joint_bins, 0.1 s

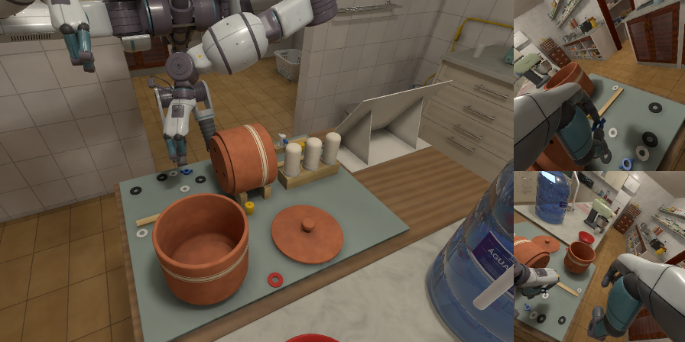R joints 124 80 -68 133 83 -90 51, 536 -335 404, 1 -1 -100, 100 0 1, 29, tips 24 24 133, 25 92 135, 9 54 93. L joints 128 15 -111 118 53 -64 94, 593 -175 131, 1 -1 -100, -92 39 -2, 7, tips 24 -38 133, 27 -75 135, 9 -55 79. Torso joints 470. Base. Camera 1314 -276 656, -68 35 -64, 44 90 2

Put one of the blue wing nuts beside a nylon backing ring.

128 128 128 129 128 128 128 61 128 128 128 128 128 128 128 128 128 123 121 125 119 126 131 128 0 128 128 128 128 128 128 128 128 128 129 128 128 128
